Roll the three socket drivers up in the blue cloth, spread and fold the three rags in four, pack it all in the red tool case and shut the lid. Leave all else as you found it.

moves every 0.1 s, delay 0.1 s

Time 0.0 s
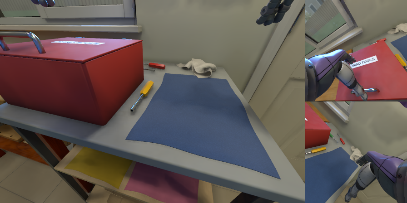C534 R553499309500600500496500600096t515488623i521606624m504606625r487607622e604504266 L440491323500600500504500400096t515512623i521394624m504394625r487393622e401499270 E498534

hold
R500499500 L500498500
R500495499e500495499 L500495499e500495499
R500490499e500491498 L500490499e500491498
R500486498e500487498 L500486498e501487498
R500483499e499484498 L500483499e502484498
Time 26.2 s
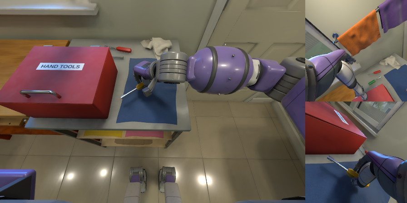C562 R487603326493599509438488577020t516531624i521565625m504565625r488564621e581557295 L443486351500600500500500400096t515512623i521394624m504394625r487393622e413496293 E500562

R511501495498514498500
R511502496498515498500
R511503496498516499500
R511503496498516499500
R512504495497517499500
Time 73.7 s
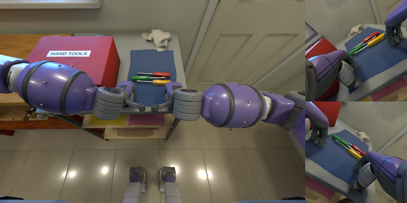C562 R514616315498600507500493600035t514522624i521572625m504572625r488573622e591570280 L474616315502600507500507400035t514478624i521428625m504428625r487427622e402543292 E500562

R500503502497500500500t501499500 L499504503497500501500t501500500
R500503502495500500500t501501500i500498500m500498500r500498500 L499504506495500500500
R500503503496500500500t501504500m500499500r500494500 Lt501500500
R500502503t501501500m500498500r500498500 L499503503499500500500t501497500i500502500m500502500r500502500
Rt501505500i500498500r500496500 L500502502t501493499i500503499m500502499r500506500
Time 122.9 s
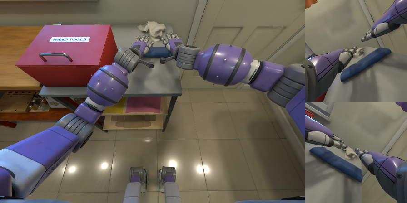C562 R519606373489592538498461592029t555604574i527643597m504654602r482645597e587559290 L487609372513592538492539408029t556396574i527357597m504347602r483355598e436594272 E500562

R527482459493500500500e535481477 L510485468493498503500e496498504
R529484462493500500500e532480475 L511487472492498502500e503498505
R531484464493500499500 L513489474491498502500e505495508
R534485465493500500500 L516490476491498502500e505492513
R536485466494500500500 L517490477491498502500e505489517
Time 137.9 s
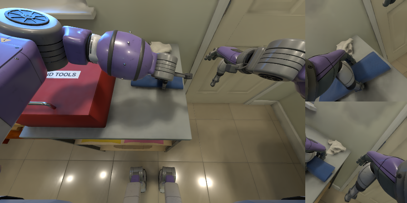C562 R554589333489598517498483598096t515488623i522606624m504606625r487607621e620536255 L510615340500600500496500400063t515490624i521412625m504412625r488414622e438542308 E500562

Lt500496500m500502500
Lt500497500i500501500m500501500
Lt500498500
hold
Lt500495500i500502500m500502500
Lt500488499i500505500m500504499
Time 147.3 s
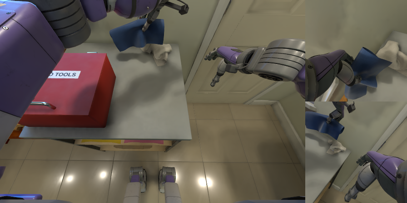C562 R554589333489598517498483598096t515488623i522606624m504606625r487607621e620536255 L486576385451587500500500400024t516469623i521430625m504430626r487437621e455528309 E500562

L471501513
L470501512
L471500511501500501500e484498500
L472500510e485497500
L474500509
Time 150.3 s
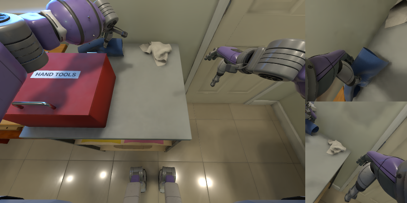C562 R554589333489598517498483598096t515488623i522606624m504606625r487607621e620536255 L434604392451587496500495400024t516469623i521430625m504430626r487437621e425541305 E500562

L500510489498500498500
L500508490e492499497
L500506492
L500503496
hold
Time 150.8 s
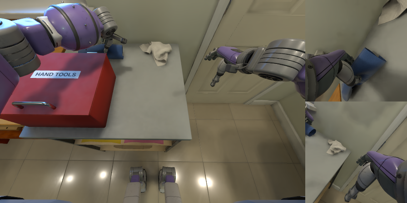C562 R554589333489598517498483598096t515488623i522606624m504606625r487607621e620536255 L434608387453588494499493400023t516469623i521431625m504431625r487437621e420542303 E500562

hold
hold
L500499500500500499500
hold
hold
hold
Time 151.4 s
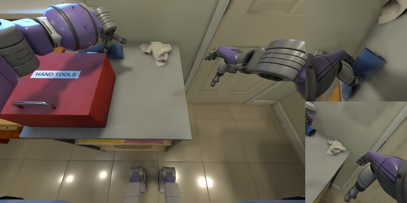C562 R554589333489598517498483598096t515488623i522606624m504606625r487607621e620536255 L434608387453588494499493400023t516469623i521431625m504431625r487437621e420543302 E500562

hold
hold
hold
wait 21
L500501499
L500502499
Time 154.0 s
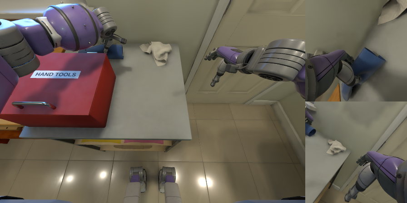C562 R554589333489598517498483598096t515488623i522606624m504606625r487607621e620536255 L434608387453588494499493400023t516469623i521431625m504431625r487437621e420543302 E500562

L500503498500499499500
L500504498500499498500
L500505498500500498500
L500505498
L500504498500500499500
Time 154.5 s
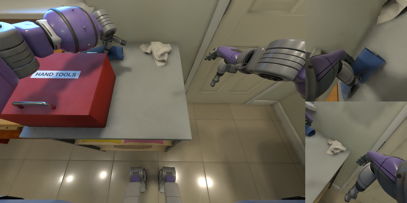C562 R554589333489598517498483598096t515488623i522606624m504606625r487607621e620536255 L434610386455589494500493400023t516469623i521431625m504431625r487437621e419543302 E500562

hold
L500502499499500499500
hold
hold
hold
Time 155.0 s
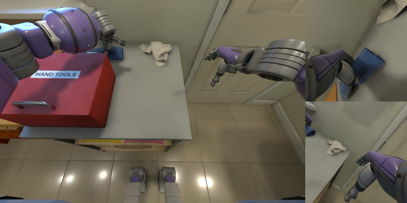C562 R554589333489598517498483598096t515488623i522606624m504606625r487607621e620536255 L434611386456590494500493400023t516468623i521431625m504431625r487437621e419544302 E500562

hold
L499502500
Lt501485495i500511497m500506498r501500500
L500501499t500496499i500505499m500503499r500496501
Lt499506501i500501500m499500500r500493501
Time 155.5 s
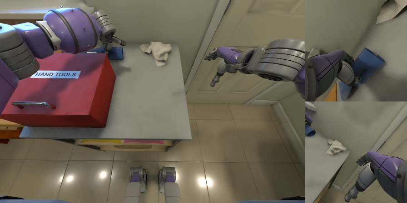C562 R554589333489598517498483598096t515488623i522606624m504606625r487607621e620536255 L434611386456590494500493400023t516469623i521431625m504431625r487436621e419544302 E500562

Lt499508501i500499500m500499500
L499500500t500508501r500496500
hold
Lt500506500i500494500m500495500r500494500
Li500495500r500495500
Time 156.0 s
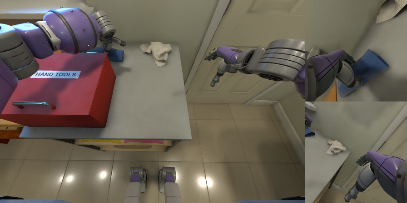C562 R554589333489598517498483598096t515488623i522606624m504606625r487607621e620536255 L434611385456590493500493400034t515478625i521430625m504429625r487429621e418544302 E500562

hold
Lt500501500
Lt500505500i500496500m500495500r500495500
Lt500501500i500499500m500499500r500499500
Lt500505500i500494500m500494500r500494500
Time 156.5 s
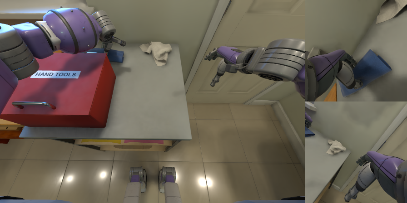C562 R554589333489598517498483598096t515488623i522606624m504606625r487607621e620536255 L434611385456590494500493400046t515484624i521423625m504423625r487422621e418544302 E500562

Lt500501500i500499500m500499500r500499500
L500499500501500499500t501506500i500494500m500494500r500494500
Lt501501500i499500500m500499500r500499500
Lt500506500i500495500m500494500r500494500
Lt500501500i500499500m500499500r500499500
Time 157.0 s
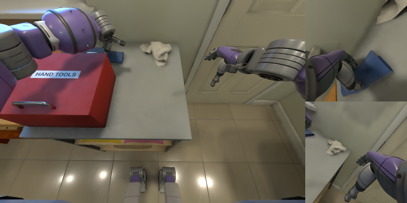C562 R554589333489598517498483598096t515488623i522606624m504606625r487607621e620536255 L434611385457590494500494400055t515488624i521418625m504418625r487418622e418544301 E500562

Lt500506500i500494500m500494500r500494500
L500500500500500499500t500501500i500499500m500499500r500499500
Lt500506500i500494500m500495500r500494500
Lt500502500i500499500m500499500r500499500
Lt500506500i500494500m500494500r500494500
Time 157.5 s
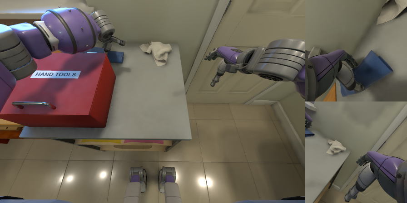C562 R554589333489598517498483598096t515488623i522606624m504606625r487607621e620536255 L434611385458590494499494400066t515494624i521412625m504412625r487412622e418544301 E500562

L500500500501500499500t500501500i500499500m500499500r500499500
Lt500506500i500494500m500494500r500494500
Lt500501500i500499500m500499500r500499500
Lt500506500i500494500m500494500r500494500
hold
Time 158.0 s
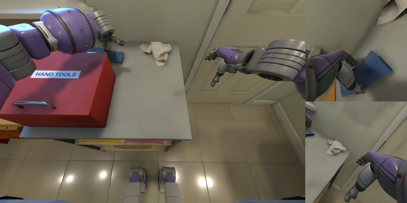C562 R554589333489598517498483598096t515488623i522606624m504606625r487607621e620536255 L434611386459591495499494400076t515499625i521408625m504407626r487407622e417544301 E500562

L500500500500500499500
hold
hold
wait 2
L500494500500499499500
L501487501500499497500
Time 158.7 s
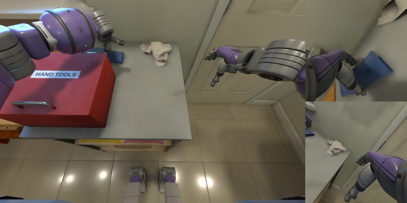C562 R554589333489598517498483598096t515488623i522606624m504606625r487607621e620536255 L434611385459591495499494400085t515503624i521404625m504404625r487403622e417544301 E500562

L502482502501500495500
L502480501501500495500
L504479501501500494500
L505479501500500494500
L505481501500500494500
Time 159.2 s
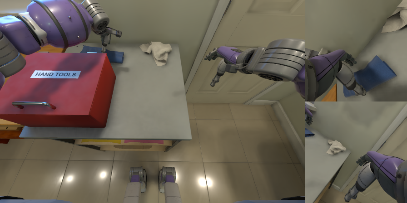C562 R554589333489598517498483598096t515488623i522606624m504606625r487607621e620536255 L436602386467594496500496400085t515503624i521404625m504403625r487403622e413541300 E500562

L506483500501500494500t500498500i500501500m500501500r500502500e495490499
L508484499501499493500t500495501i500503501
L511485498501499493500t500499500i500502500m500502500
L516487496501500493500t500497500i500504500m500505500r500504500
L519487495501500493500r500505500
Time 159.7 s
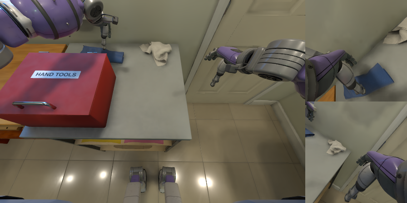C562 R554589333489598517498483598096t515488623i522606624m504606625r487607621e620537255 L440594386478597497500497400080t515500625i521406626m504404625r487404622e411537299 E500562

L521488495501500493500t500497500i500504500m500505500
L521489495501500493500t500495500i500504500m500505500r500505500
L518492495501500495500t500497500i500504500m500505500r500505500
L514494496501500496500t500497500i500504500m500505500r500505500
L508497498t500497500i500504500
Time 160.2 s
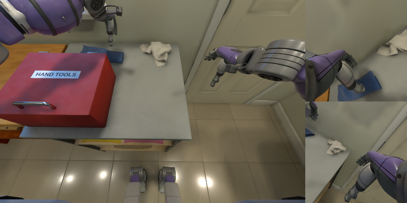C562 R554589333489598517498483598096t515488623i522606624m504606625r487607621e620537255 L450588383489599499500499400069t515496625i521412626m504412625r487412622e410536299 E500562

hold
Lt500497500
L500500500t500500499m500501500
Lt500492500i500505500m500503500
Lt500499500i500501500m500501500
Li500499500m500499500
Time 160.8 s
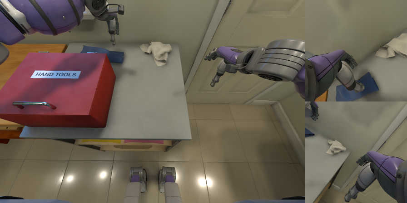C562 R554589333489598517498483598096t515488623i522606624m504606625r487607621e620537255 L453587383491600500500500400060t515491624i521416626m504416626r487415622e410536299 E500562

Lt500502500
hold
hold
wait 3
L516502496499501498500i500501500m500501500r500501500
L532505492498503497500t500498500r500506500
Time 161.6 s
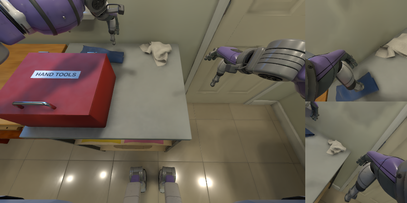C562 R554589333489598517498483598096t515488623i522606624m504606625r487607621e620537255 L453587383491600500499500400060t515490625i521416626m504416626r487415622e410536299 E500562

L546507488497505497500t501490499i500505499m500503499e517502509
L548508487497505497500t500496500i500504500m500505500r500504500e520501510
L551509487496505496500t500496500i500505500m500505500r500504500e523503510
L550510487496505496500t499497500i500505500m500505500r500505500
L546512488496505498500i500505500m500505500
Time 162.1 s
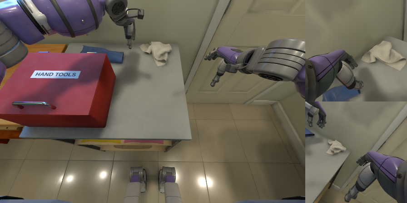C562 R554589333489598517498483598096t515488623i522606624m504606625r487607621e620536255 L474590377497600495492495400050t515485624i521420625m504420625r487421622e419537303 E500562

L540511489497505499500t500496500i500505500m500505500r500504500
L533512491498504499500t500497500i500502500m500501500
L528513492498503500500t501490498i500505499m500502499
L526516493498503500500t500501500i500500501m500501500
L525517493498503500500t500495500i500503500m500503500r500501500e519505503
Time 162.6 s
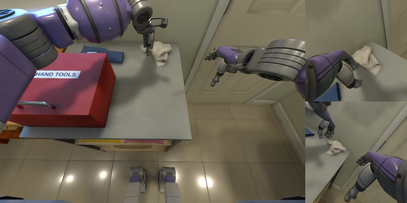C562 R554589333489598517498483598096t515488623i522606624m504606625r487607621e620536255 L494597372498599490484490402037t515479624i521427625m504425625r487426622e431541306 E500562

L521517493498503500500t500503501i500500501m500501501
L518516494498502500500t500497500i500503499m500501500
L514517496498502500500t500502500i500499500
L508515498
L504513499
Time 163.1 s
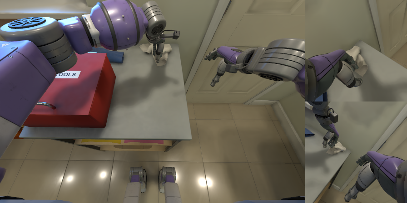C562 R554589333489598517498483598096t515488623i522606624m504606625r487607621e620536255 L505605368497599486480486403033t515476624i521429625m504428625r487427622e440545307 E500562

L501512501
L500511502
L500510503
L500509503
L500508502
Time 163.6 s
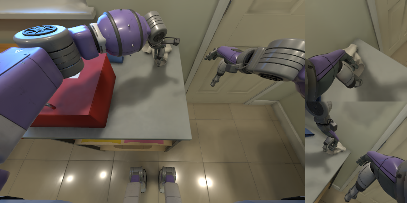C562 R554589333489598517498483598096t515488623i522606624m504606625r487607621e620536255 L506611369497599486479486403036t515478624i521428625m504428625r487427622e442548307 E500562

L500506502
L500504502
L500504501
L500504501
L500503501
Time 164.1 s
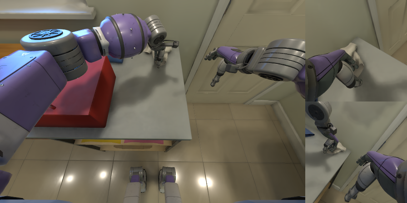C562 R554589333489598517498483598096t515488623i522606624m504606625r487607621e620536255 L506615370497599486479486403036t515478624i521428625m504428625r487427622e443550306 E500562

hold
L500501500
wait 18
Li501500500
hold
hold
hold
Li500499500
hold
Li499499500
hold
hold
hold
hold
Li500499501m500500501
hold
hold
hold
hold
Lm499500500
Li500499500
hold
hold
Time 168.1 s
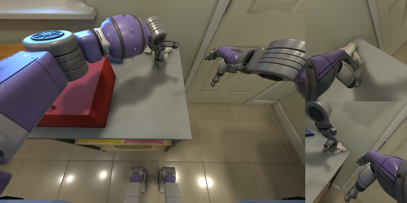C562 R554589333489598517498483598096t515488623i522606624m504606625r487607621e620536255 L506615370498599486479486403035t515478624i521428626m504428625r487427622e444550306 E500562

hold
Lm501500499
hold
Li501498499
Lm500499500
hold
hold
Li500499501m500500501
hold
Li499500501
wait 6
Lm499499500
hold
hold
Lm500499500
hold
Li501499500
hold
Lm501500500
hold
hold
hold
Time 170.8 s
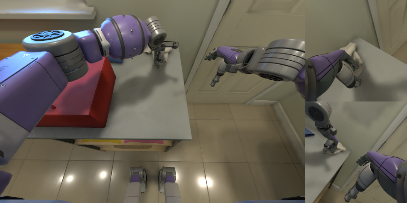C562 R554589333489598517498483598096t515488623i522606624m504606625r487607621e620536255 L506615370498599486479486403035t515478624i521428625m504428625r487427622e444550306 E500562

hold
Li499500500
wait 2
L499501495
L497501490m499500500
L496501485
L495501482
L495501479e483498498
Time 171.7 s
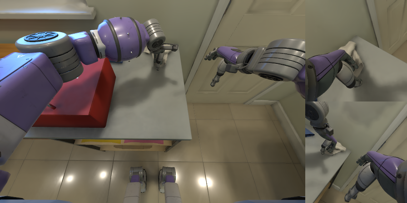C562 R554589333489598517498483598096t515488623i522606624m504606625r487607621e620536255 L505615366498599487479486403035t515478624i521428625m504428625r487427622e440551306 E500562

L494501478i501500500
L494501477
L494501477
L495501479m501500500
L495501481
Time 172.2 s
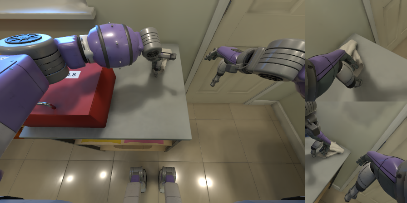C562 R554589333489598517498483598096t515488623i522606624m504606625r487607621e620536255 L502615354498599487479487403036t515478624i521428625m504428625r487427622e432551304 E500562

L496501485
L497501488
L498501492
Li499500500
hold
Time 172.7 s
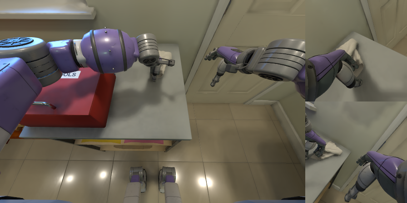C562 R554589333489598517498483598096t515488623i522606624m504606625r487607621e620536255 L501615348498599487479486403036t515478624i521428625m504428625r487427622e427552303 E500562

hold
Lm499500500
hold
hold
Li500501500
hold
hold
hold
Lm501500501
hold
Li501500501
hold
hold
Li500499500
hold
Lm499500500
Lm499499500
hold
Li500498500
Lm500499500
hold
Li500498500
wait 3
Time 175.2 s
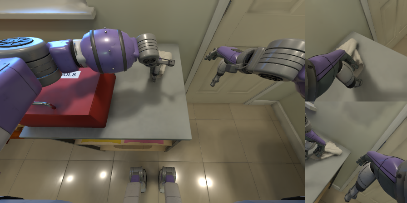C562 R554589333489598517498483598096t515488623i522606624m504606625r487607621e620536255 L501615348497599486479486403035t515478624i521428625m504428625r487427622e427552303 E500562

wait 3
Lm501499500
B497500500
B488500500
B475500500
B460500500
Li500501500 B449500500
Lm499501500 B440501500
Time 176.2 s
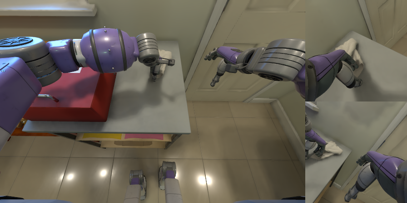C562 R554590333489598517498483599096t515488623i522606624m504606625r487607621e620536254 L501615348498599486479486403037t515478624i521426625m505427625r487427622e427551302 E500562

B437501500
Li500501500 B436501501
B440500501
Li500501500 B447500500
Li500501500 B457500500
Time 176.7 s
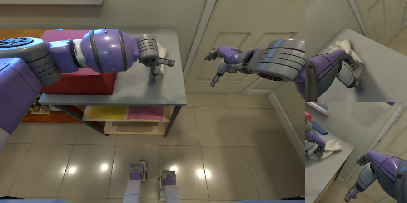C562 R554589333489598517498482598096t515488623i522606624m504606625r487607621e620537255 L501615348498599487479486403036t515478624i521427625m504428625r487427622e427552303 E500562

B470500500
B484500500
hold
L500501503
hold
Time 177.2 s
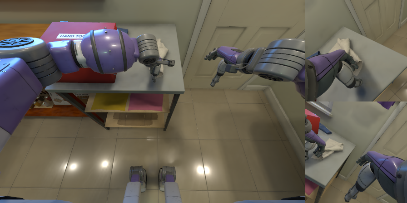C562 R554589333489598518498482598096t515488623i522606624m504606625r487607621e620536255 L501615348497599487479486403035t515478624i521428625m504428625r487427622e427552303 E500562

hold
hold
Li500498500
hold
hold
L500500500i500499501
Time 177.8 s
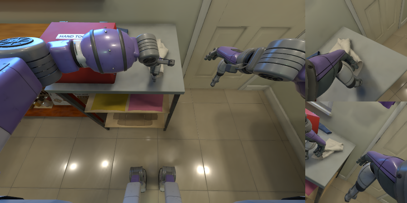C562 R554589333489598517498483598096t515488623i522606624m504606625r487607621e620536255 L501615348497599486479486403035t515478624i521428625m504428625r487427622e427552303 E500562

hold
hold
hold
hold
Li501498500
hold
hold
hold
Li500499500
hold
hold
Li499499500
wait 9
Li501500501
hold
hold
hold
Li500499500
hold
hold
L500501495
L499501490i500499499
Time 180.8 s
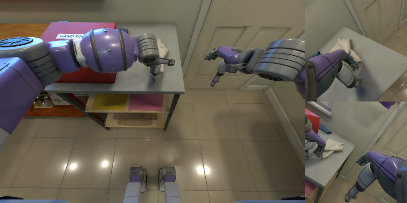C562 R554589333489598517498483598096t515488623i522606624m504606625r487607621e620536255 L501615348498599486479486403035t515478624i521428626m504428625r487427622e427551303 E500562

L498501485
L498501483
L498501480
L498501479
L498500479i499501500
